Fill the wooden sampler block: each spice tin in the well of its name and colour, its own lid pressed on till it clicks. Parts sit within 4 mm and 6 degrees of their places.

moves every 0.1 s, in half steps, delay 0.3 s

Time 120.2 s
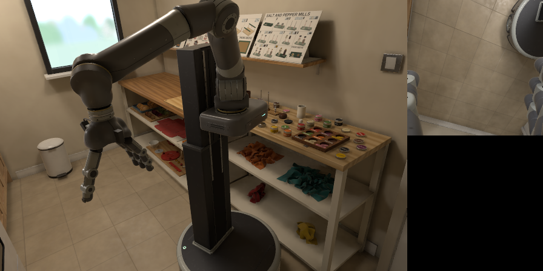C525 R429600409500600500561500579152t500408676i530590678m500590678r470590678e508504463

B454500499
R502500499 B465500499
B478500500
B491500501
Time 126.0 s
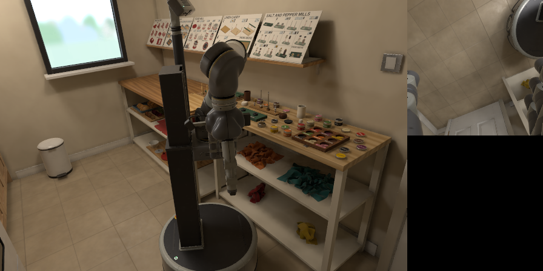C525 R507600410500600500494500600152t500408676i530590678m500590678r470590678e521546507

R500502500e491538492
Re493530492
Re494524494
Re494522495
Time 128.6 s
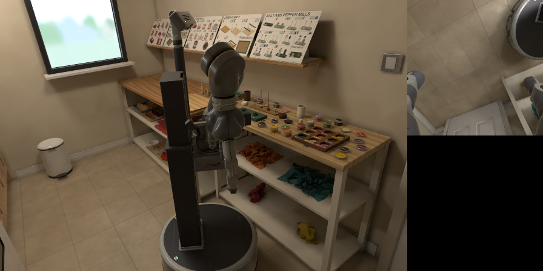C525 R508600411500600500492500600139t500417677i530622660m500580679r470622660e518560504

R524498530501470502500t500507500m500488500
R528498531500466500500t500507500m500488500
R529500533500464500500t500508500m500488500
R527500534501462502500t500508499m500488500
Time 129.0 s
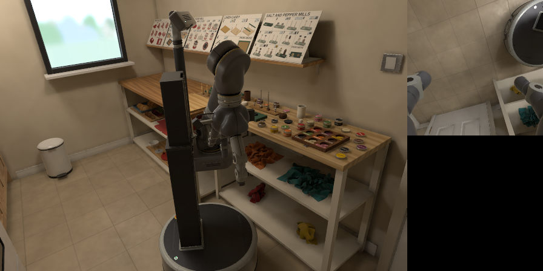C525 R512599416499600500475500597117t500426676i530622660m500566678r470622660e519557510

R524500532501462502500t500509500m500488500
R524500532500464500500t500509500m500488500
R524500530500464500500t500510500m500495500
R523498528500462500500t500510500m500495500
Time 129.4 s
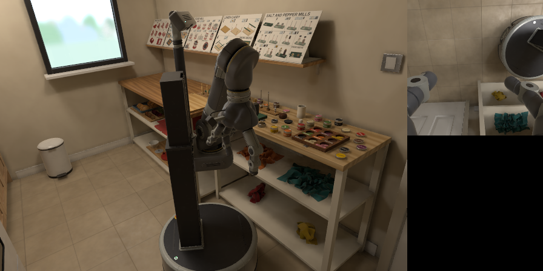C525 R518599423499600500449500586093t500435676i530622660m500551678r470622660e519552519

R525500528501462502500t500510500m500497500
R521500527501464502500t500510500m500497500
R523500527500464500500t500511500
R521500527500464500500t500510499i500501499m500482497r500501499
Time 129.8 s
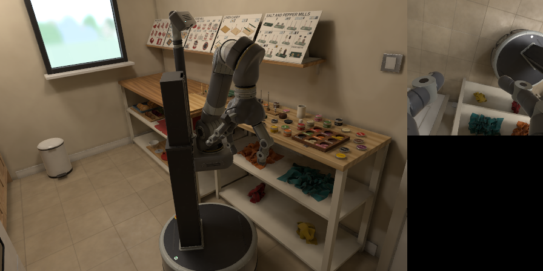C525 R524600430498600499424499565073t500446676i530622660m500542678r470622660e517547528

R521498527500464500500t500503500i500503497m500499500r500503497
R520498525500462500500t500509498i500502498m500490498r500502498
R520500525500462500500t500501500i500505496m500508501r500505496
R520500525498464501500
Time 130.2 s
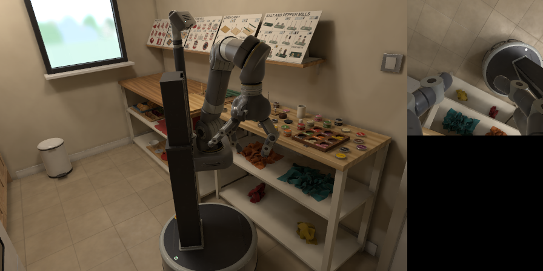C525 R529599436498600498409499540052t500456676i530621661m500532677r470621661e514544534

R520500525498464501500
R520500525500462500500i500501499r500501499
R520500523500464500500
R517500522500464500500
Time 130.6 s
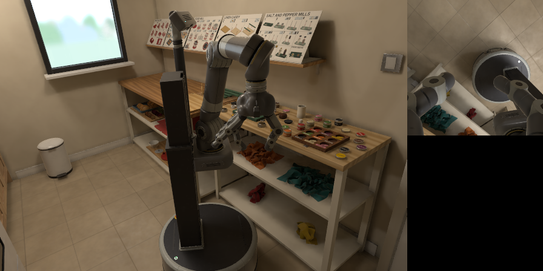C525 R533599441499600496401499516056t500459676i530624657m500538678r470624657e512543538

R518500524500462500500
R520500523500462500500
R520500523500464500500
R517498522500464500500
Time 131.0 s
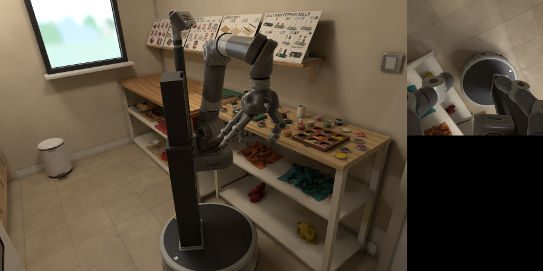C525 R538600447500600496401499483058t500458676i530625657m500540678r470625657e508541544

R517498522500464500500
R518500524499464498500
R518500524499462498500
R517500522500462500500
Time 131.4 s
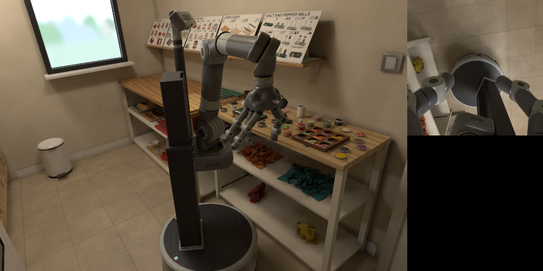C525 R541599452501600496409499459058t500458676i530625657m500540678r470625657e507540546

R519500521500464500500
R519500521499464498500
R515500523499464498500
R517500522500462500500
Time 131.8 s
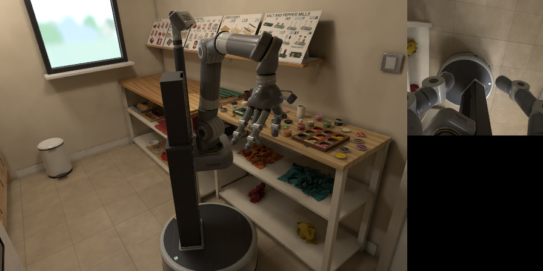C525 R545600457502600496425499434058t500458676i530625657m500540678r470625657e504540549

R519500521500462500500
R517500522500464500500
R515500521499464498500
R517500522499464498500
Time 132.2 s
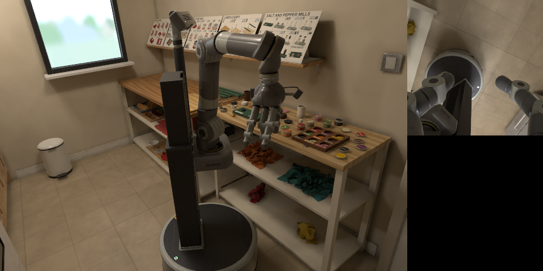C525 R549599462504600496447499415058t500458676i530625657m500540678r470625657e502539552

R517498522500464500500
R519498521500462500500
R519500521499462498500
R517500522499464498500
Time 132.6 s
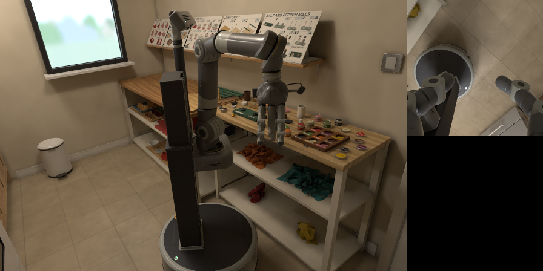C525 R553600466506600497473499404059t500458676i530625657m500540678r470625657e500539554

R517500522500464500500
R517500520502464499500
R517500520501464498500
R517500522499462498500
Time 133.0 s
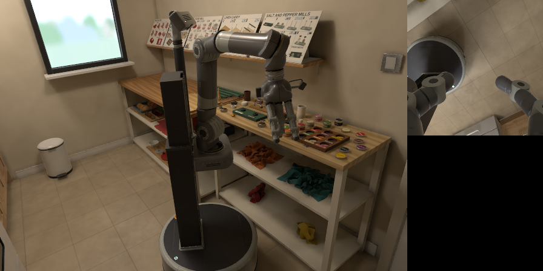C525 R557599471507600498502498400059t500458676i530625657m500540678r470625657e499539555

R517500522500462500500
R518500519500464500500
R518500519502464499500
R517500522502464499500
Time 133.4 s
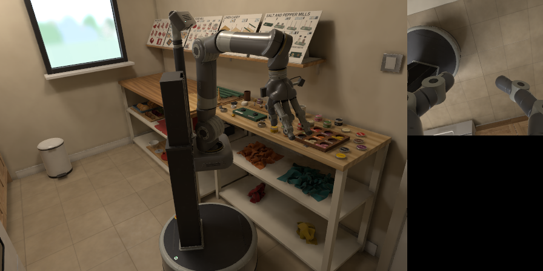C525 R561599476508600501531498405059t500458676i530625657m500540678r470625657e498539556

R519500521499462498500
R517500522499462498500
R517500522502464499500
R519500521502464499500
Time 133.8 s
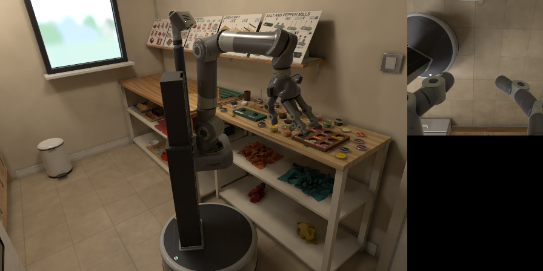C525 R565600481508600503557499418059t500458676i530625657m500540678r470625657e499539556

R520500523500464500500
R516498524500464500500
R516500524502462499500
R518500524502462499500
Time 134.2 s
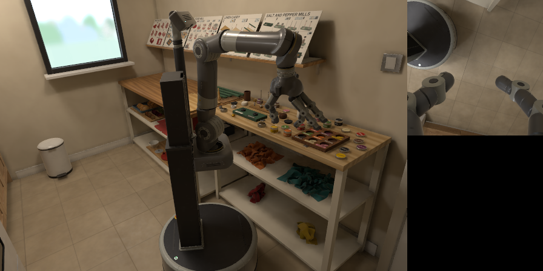C525 R569600486507600506578498438059t500458676i530625657m500540678r470625657e499539556

R518500526502464499500
R516500526501464498500
R514500527501462498500
R513500528500462500500
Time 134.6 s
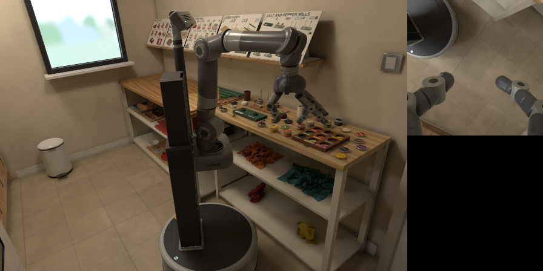C525 R573599492505600509594498467059t500458676i530625657m500540678r470625657e500539556

R513500528500464500500
R513500529502464499500
R511500530502464499500
R511500530500464500500
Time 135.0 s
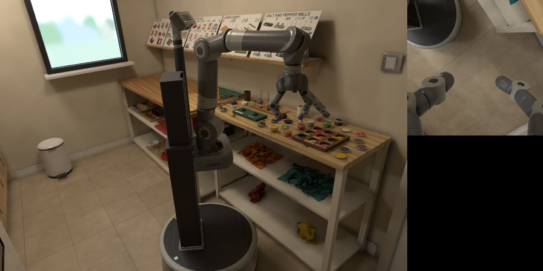C525 R577600498503599510600498495059t500458676i530625657m500540678r470625657e500539557

R510498533501464502500
R510498534502462501500
R509500524502472499500
hold
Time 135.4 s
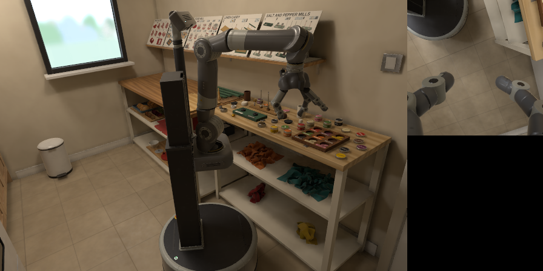C525 R579599504500599511598497520059t500458676i530625657m500540678r470625657e500539557

R498500501
hold
R500500500500500500500
R503500510500490500500
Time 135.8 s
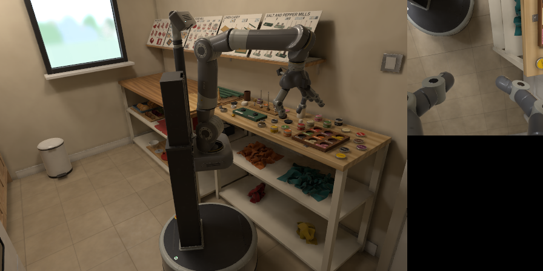C525 R580599509498599512593497536059t500458676i530625657m500540678r470625657e501539557

R506500525500474500500
R505500536500464500500
R506500540501462502500
R506500540502462501500
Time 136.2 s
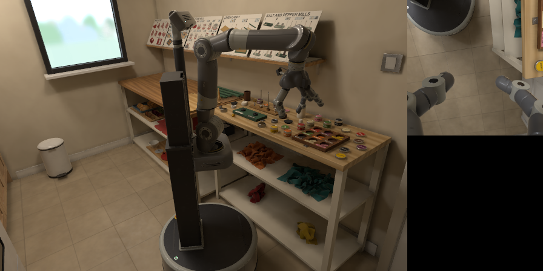C525 R580599511497599512590497544059t500458676i530625657m500540678r470625657e500539558

R506500540502464499500
R505498543500464500500
R505498544501462502500
R506500546502464501500
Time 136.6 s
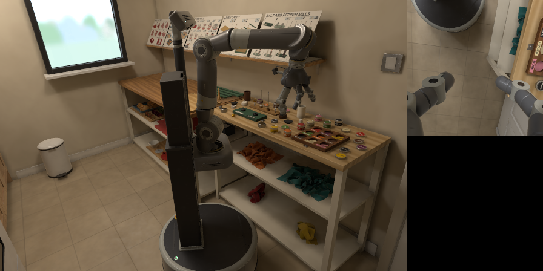C525 R581600519494599511575497566059t500458676i530625657m500540678r470625657e499539559

R506500548502464499500
R507500565500472500500
R510500589500484500500
R511500603500494500500
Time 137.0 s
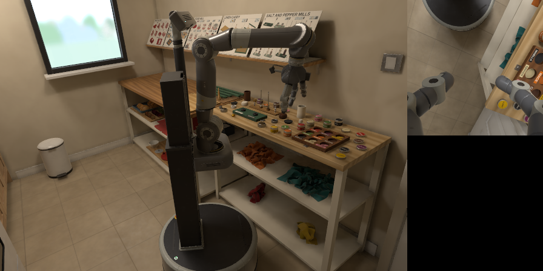C525 R582599529491599510553497584059t500458676i530625657m500540678r470625657e498539560

R510500608
R512500607
R512500607
R510500608
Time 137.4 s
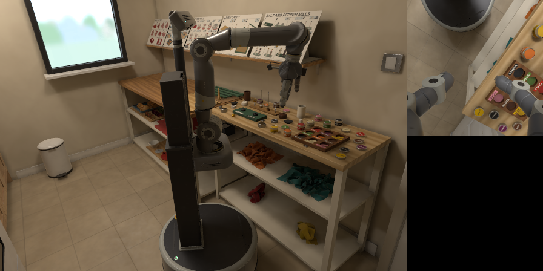C525 R585599552490599508544498590059t500458676i530625657m500540678r470625657e495539562

R510500608
R512500607
R512500607
R511506605
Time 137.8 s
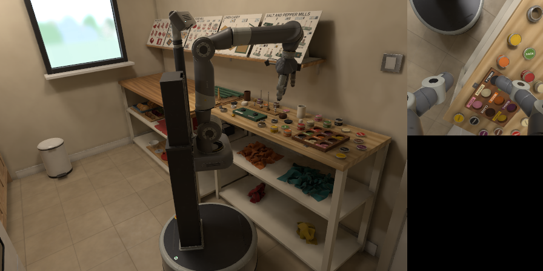C525 R587599573490599507544498590059t500458676i530625657m500540678r470625657e495539562

R511518603
R510542589
R508570567
R505592538
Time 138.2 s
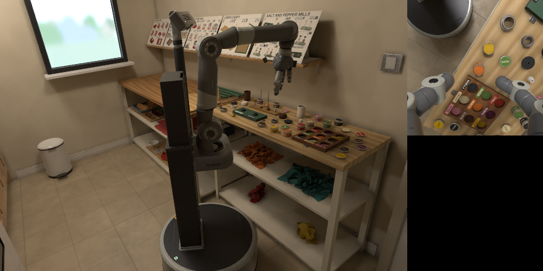C525 R589601600489599507544498590059t500458676i530625657m500540678r470625657e503539565

R503604516
R501610502
R501610498
R501600496502500499500
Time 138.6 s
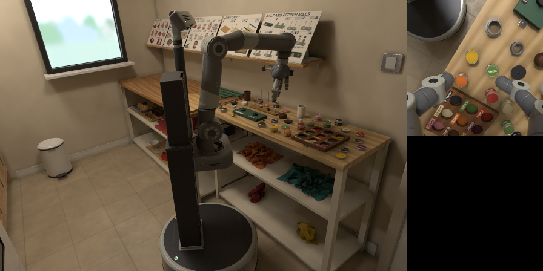C525 R591620611489599508544498590059t500458676i530625657m500540678r470625657e508539566

R501588496
R501570496
R499550498
R499528498
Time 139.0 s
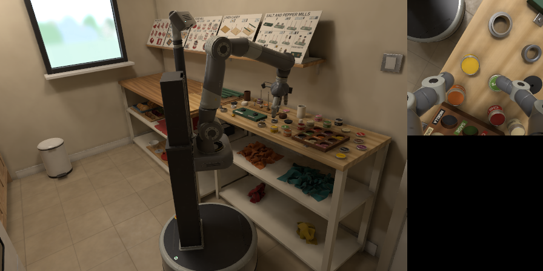C525 R591642611489599508544498590059t500458676i530625657m500540678r470625657e514540567

R499512498
hold
hold
R499498498
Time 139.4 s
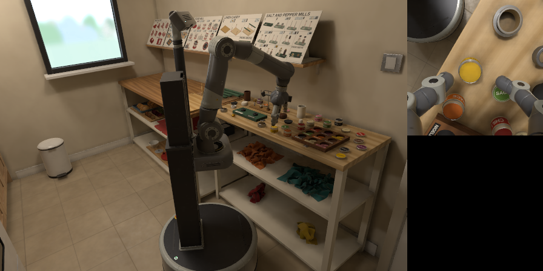C525 R591650611489599508544497590059t500458676i530625657m500540678r470625657e516541567

R494496495
R491498492
R494510494
R497524497
R500534500
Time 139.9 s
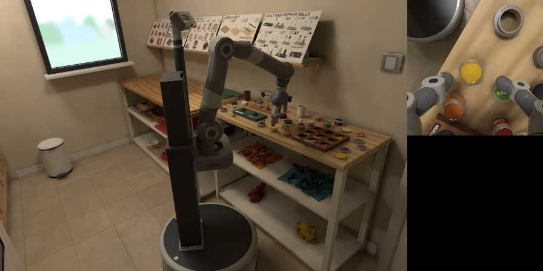C525 R590650610489599509544497590059t500458676i530625657m500540678r470625657e515541567

R500538500
R500534500
R500524500
hold
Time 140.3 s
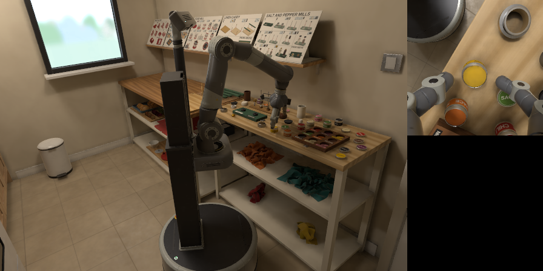C525 R589654609489599508544497590059t500458676i530625657m500540678r470625657e516541567

R500502500
hold
hold
Rt500508500m500492500
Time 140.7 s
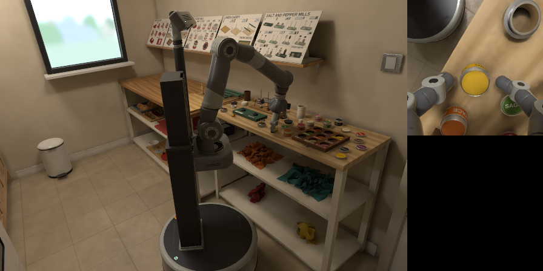C525 R589660609489599508544497590059t500458676i530625657m500540678r470625657e519542568

Rt500512500m500488500
Rt500504499m500494499
Rt500517495i500496504m500475492r500496504
Rt500502500i500499500m500498500r500499500
Rt500516496i500497502m500479494r500497502
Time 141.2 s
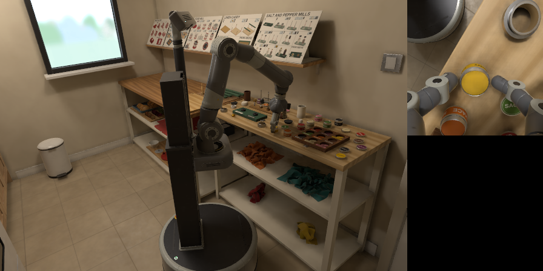C525 R589660609489599508544497590042t500466676i530625657m500531678r470625657e519542568

Rt500529489i500494505m500459481r500494505
Rt500536484i500492506m500450472r500492506
R500498500t500531487i500492506m500456477r500492506
R500490500t500529490i500492506m500459481r500492506
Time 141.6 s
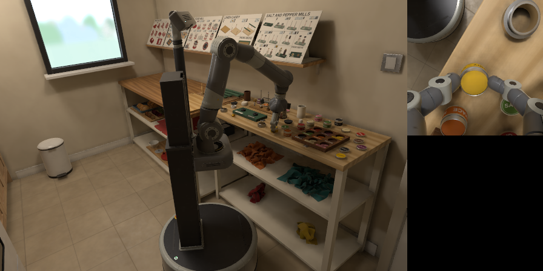C525 R589659609489599509544497590034t500469675i530621660m500527677r470621660e519541568

R502476499t500525491i500492505m500463484r500492505
R505462496499500498500t500523493i500492505m500466486r500492505
R516454491t500521493i500492505m500469487r500492505
R535448483499500498500t500519494i500492505m500471489r500492505
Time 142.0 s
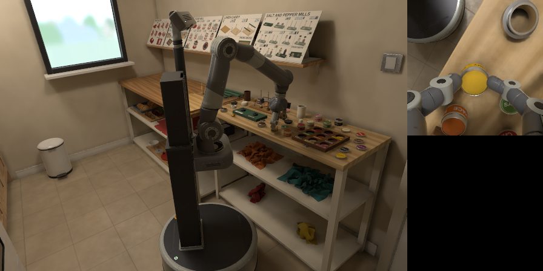C525 R589658609489599508544497590033t500470675i530612667m500526677r470612667e518541568

R556458472t500518495i500492504m500474491r500492504
R576474462498500499500t500517495i500493504m500475491r500493504
R589488456497500497500t500516495i500494503m500476491r500494503e557518489
R593496455499500496500t500514496m500478493
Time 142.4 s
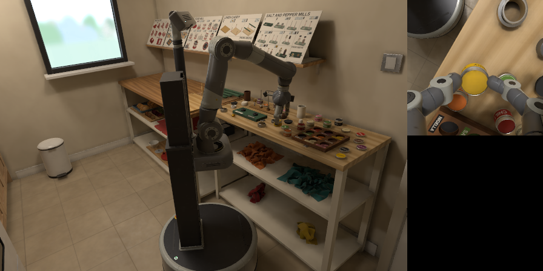C525 R597647605491599508544497590034t500470675i530601674m500527677r470601674e518541567

R592498453499500496500m500479493
R591500456498500494500t500513496m500480493
R591500456498500494500t500512497m500481494
R591500456498500494500
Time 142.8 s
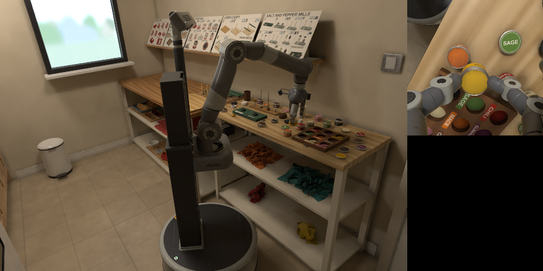C525 R615645597492599507543497590034t500469675i530595676m500527677r470595676e528545565

R591500456498500494500m500482494
R590500454498500494500t500512497
R590500454498500494500t500511497m500483495
R591502456498500494500m500484495
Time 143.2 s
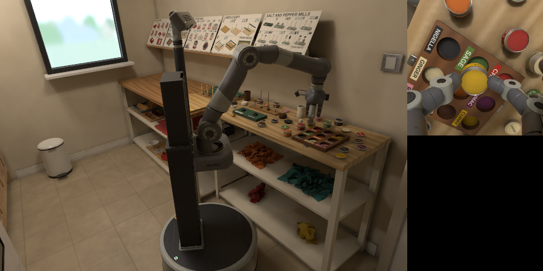C525 R638645586496600505543497590035t500469675i530595676m500527677r470595676e546553562

R584508460
R573516465499500496500t500510497m500485495
R553524474
R531528484499500496500
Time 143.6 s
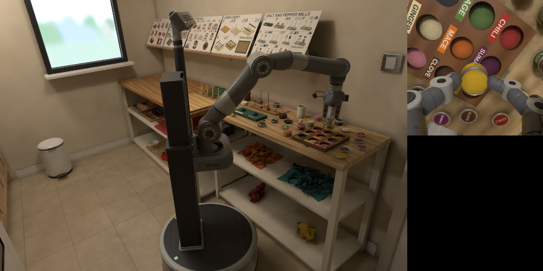C525 R658646576498600505543497590035t500469675i530595676m500527677r470595676e561564560

R515522493
R506510498
R500502500
hold
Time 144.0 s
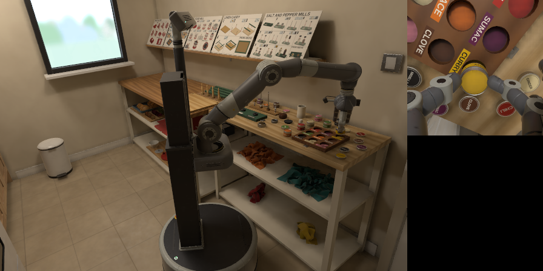C525 R666651572500600504543497590035t500469675i530595676m500527677r470595676e568571560

hold
hold
R500508500
R502516501
R502516501
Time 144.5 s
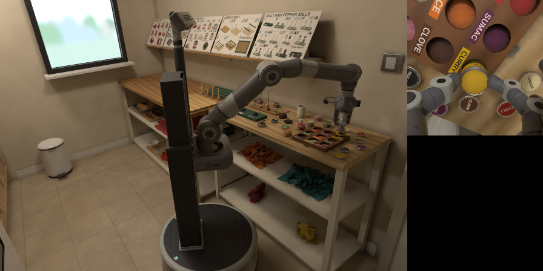C525 R666651572500600504543496590035t500469675i530595676m500527677r470595676e568571560

R500510500
R498506501
R498504501
R498504501
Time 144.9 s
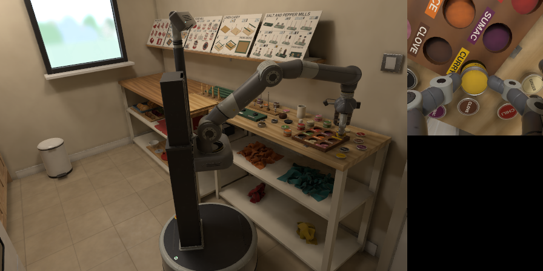C525 R666654572500600504543497590035t500469675i530595676m500527677r470595676e569572560

R498506501t500511497m500484495
R502510499502500506500
R506514500506500513500t500512497m500483495
R510516497507500515500
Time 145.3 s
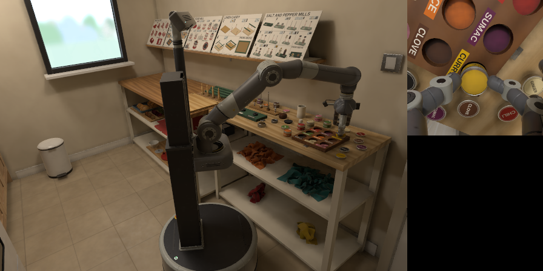C525 R666655572500600504543496590035t500469675i530595676m500527677r470595676e568571559

R507510496506500513500
R503508497504500507500
R501508498501500504500
hold
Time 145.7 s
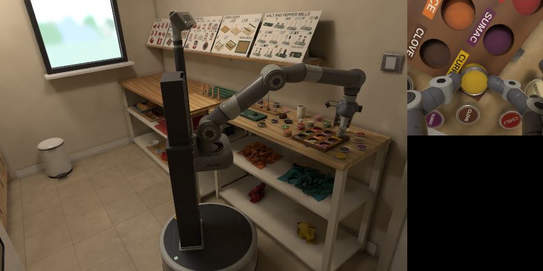C525 R667657572493600507543497590035t500469675i530595676m500527677r470595676e573577559

R502508499t500510497m500484495
Rt500508498m500488497
Rt500503499m500496499
Rt500499500m500501500
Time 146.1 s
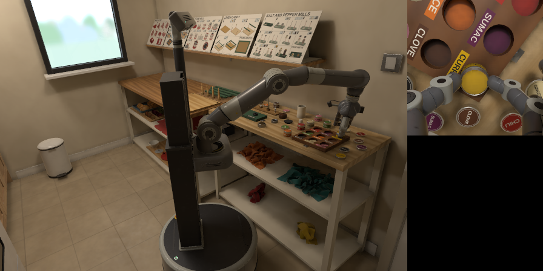C525 R667657572489599508543497590035t500469675i530595676m500527677r470595676e576581559

Rt500498500m500502500
Rt500497500m500503500
Rt500496500m500503500
Rt500494500i500514492m500506500r500514492
Rt500493500i500517491r500517491
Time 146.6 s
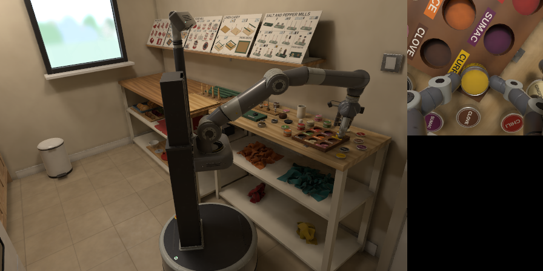C525 R667658571489599508543497590041t500466675i530595676m500531678r470595676e576581559

R500500500t500493501i500517490r500517490
Ri500516489r500516489
Rt500496501i500512491r500512491
Ri500509492r500509492
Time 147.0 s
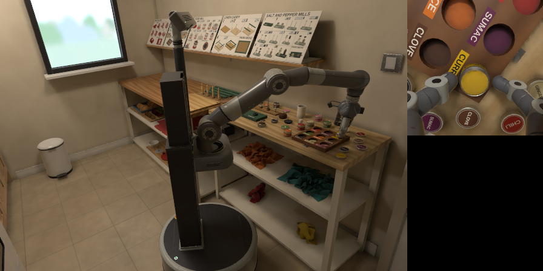C525 R667658572489599508543497590051t500462675i530609669m500536678r470609669e576581559

R499498498
R499492498i500504496r500504496
R498484501t500501500i500505496r500505496
R488480508502504501500t500503500
